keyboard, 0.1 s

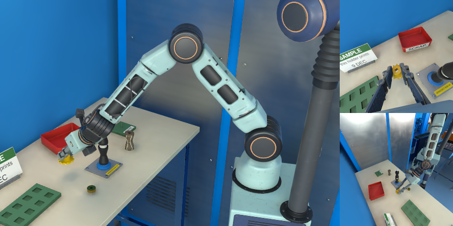R -314 913 1321, -50 72 48, 70 1 71, 27. Base. Camera 1865, 2 49 87, 100 -4 0

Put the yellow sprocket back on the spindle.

> d9 r23 w4 e1 x6
